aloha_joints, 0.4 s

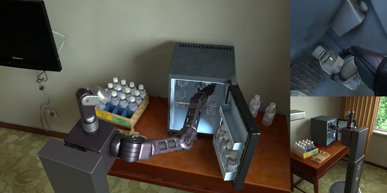R joints 53 34 -26 61 14 -23 114, 755 -335 341, 87 48 -13, 48 -88 -1, 51, tips 11 9 104, 19 72 105, 5 72 105, -8 33 51, -17 33 46. Torso joints 699. Base. Camera -616 -550 1425, 69 30 -66, 38 -93 -3
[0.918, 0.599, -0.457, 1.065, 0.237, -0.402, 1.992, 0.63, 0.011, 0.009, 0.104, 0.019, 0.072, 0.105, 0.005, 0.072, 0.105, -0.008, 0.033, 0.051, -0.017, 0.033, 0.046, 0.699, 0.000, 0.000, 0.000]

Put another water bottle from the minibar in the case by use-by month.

[0.736, 0.707, -0.358, 1.353, 0.235, -0.508, 2.043, 0.45, 0.015, 0.030, 0.101, 0.019, 0.061, 0.104, 0.005, 0.062, 0.103, -0.008, 0.034, 0.048, -0.017, 0.033, 0.044, 0.699, 0.000, 0.000, 0.000]
